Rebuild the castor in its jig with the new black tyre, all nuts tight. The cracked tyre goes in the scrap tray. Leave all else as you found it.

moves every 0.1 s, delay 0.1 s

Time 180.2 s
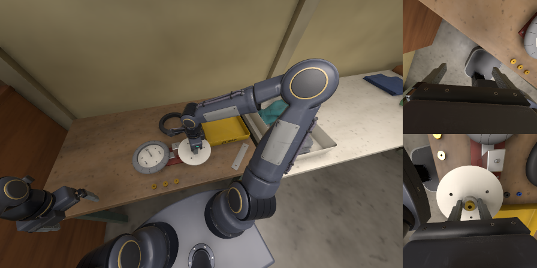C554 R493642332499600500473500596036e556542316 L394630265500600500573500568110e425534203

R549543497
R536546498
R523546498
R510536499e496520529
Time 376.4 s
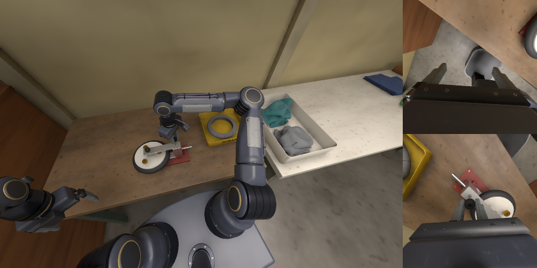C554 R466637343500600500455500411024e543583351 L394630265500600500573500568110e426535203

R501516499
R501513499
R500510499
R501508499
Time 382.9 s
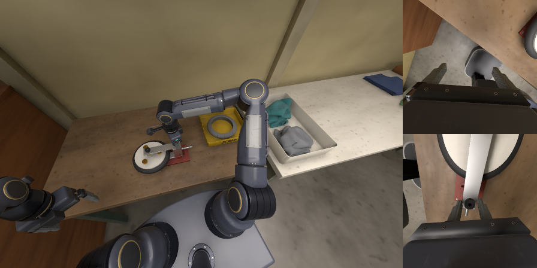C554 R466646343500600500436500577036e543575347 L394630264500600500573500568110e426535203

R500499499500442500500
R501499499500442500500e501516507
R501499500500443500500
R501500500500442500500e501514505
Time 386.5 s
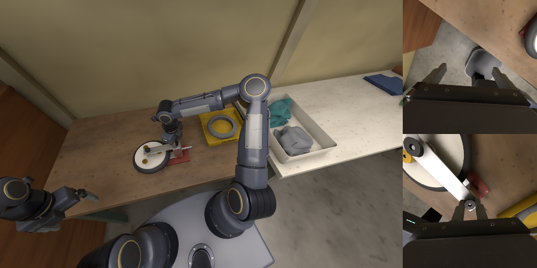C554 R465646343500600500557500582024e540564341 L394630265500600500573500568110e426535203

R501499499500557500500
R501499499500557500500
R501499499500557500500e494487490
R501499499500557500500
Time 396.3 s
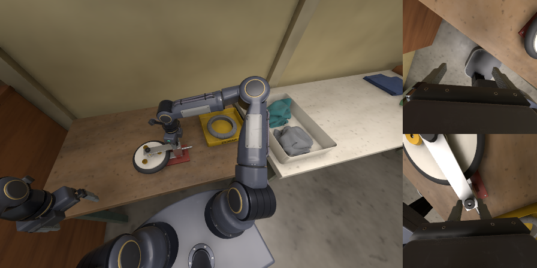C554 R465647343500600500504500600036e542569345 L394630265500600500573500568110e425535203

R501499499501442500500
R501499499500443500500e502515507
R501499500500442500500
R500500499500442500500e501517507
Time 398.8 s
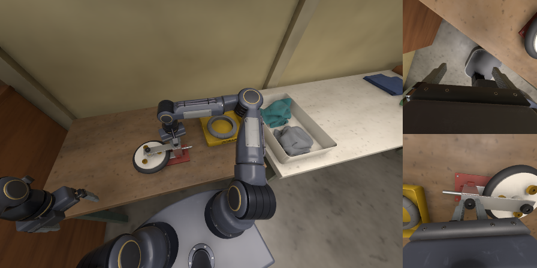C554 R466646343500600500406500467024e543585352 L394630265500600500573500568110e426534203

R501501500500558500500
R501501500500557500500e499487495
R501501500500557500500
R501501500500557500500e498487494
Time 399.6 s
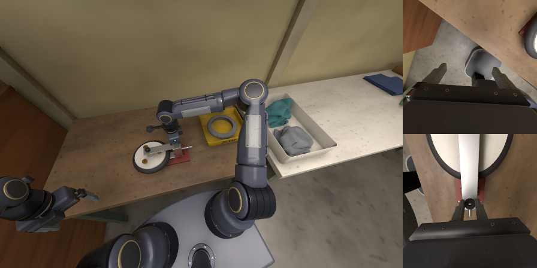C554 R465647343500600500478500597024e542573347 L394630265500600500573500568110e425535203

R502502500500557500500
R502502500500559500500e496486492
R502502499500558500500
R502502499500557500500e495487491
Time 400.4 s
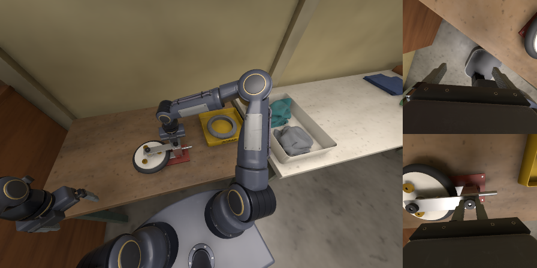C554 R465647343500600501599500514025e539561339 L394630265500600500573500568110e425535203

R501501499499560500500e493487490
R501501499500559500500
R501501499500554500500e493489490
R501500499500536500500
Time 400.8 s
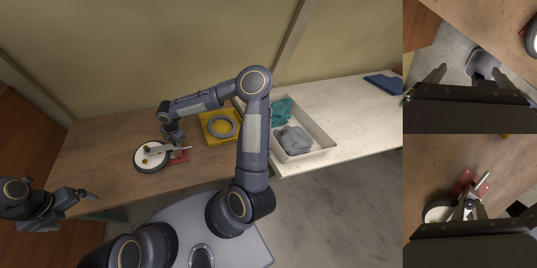C554 R465647343500600500571500430026e535554334 L394630265500600500573500568110e425535203

hold
hold
R500500499501501500500
hold
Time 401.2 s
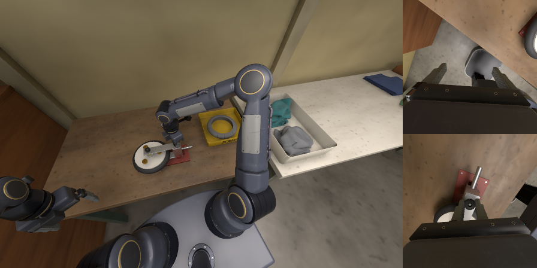C554 R466647343500600500561500421024e534553333 L394630265500600500573500568110e425535203

hold
R500500499500500501536
hold
hold
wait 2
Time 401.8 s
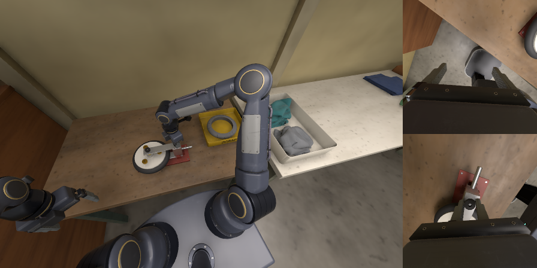C554 R465647343500600500561500421041e535553333 L394630265500600500573500568110e426535203

hold
hold
hold
R501498500
R501489499
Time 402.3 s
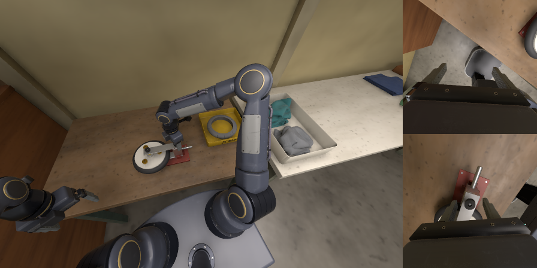C554 R465647343500600500561500421060e535553333 L394630265500600500573500568110e426535203

R502478499500498500500
R504469496500486500500
R507466493500473500500e516494493
R510469490500460500500e519496495
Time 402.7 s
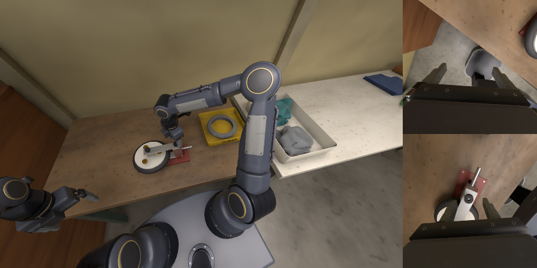C554 R466637342500600500571500430060e537550330 L394630265500600500573500568110e426535203

R512475489500453500500e519498496
R513479488500450500500e518499497
R513482488500449500500e517500498
R512484488500449499500e516501498
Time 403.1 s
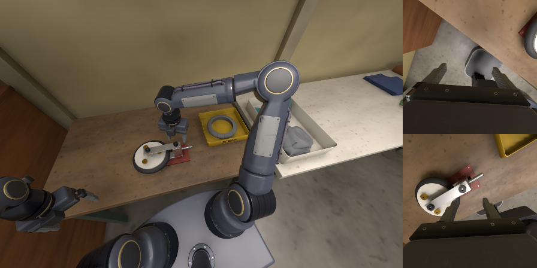C554 R471627338499600500600501491060e546549328 L394630265500600500573500568110e426535203

R512485487500449499500e515503499
R513487487500449500500e515504500
R512491489500451500500e515505502
R510499491500461500500e510506504
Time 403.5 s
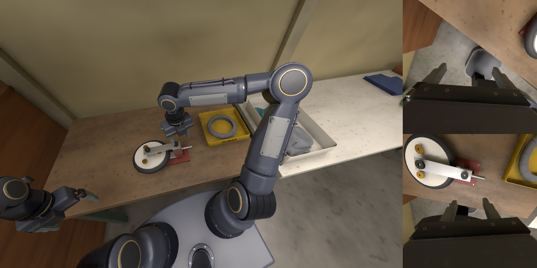C554 R476621332499600500574500567060e554550327 L394630265500600500573500568110e425535203

R507505493500473499500e505507505
R503505495500486500500
R501502498500495500500
hold
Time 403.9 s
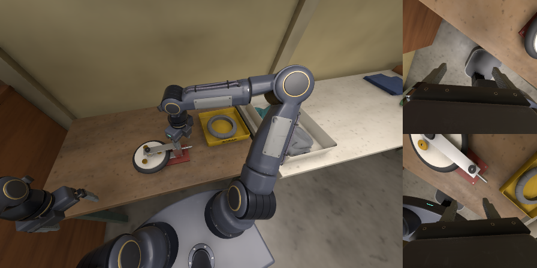C554 R478622331500600500555500584060e556552328 L394630265500600500573500568110e425535203

hold
hold
hold
hold
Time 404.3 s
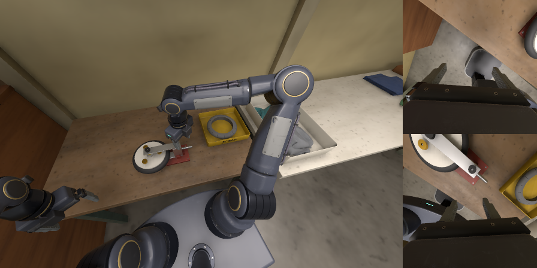C554 R478622331500600500555500584060e555552329 L394630265500600500573500568110e426535203

hold
hold
hold
hold
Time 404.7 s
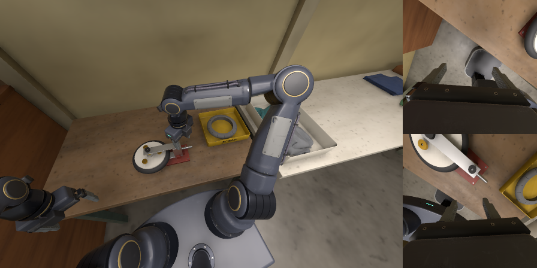C554 R478622331500600500555500584060e555552329 L394630265500600500573500568110e425535203

done
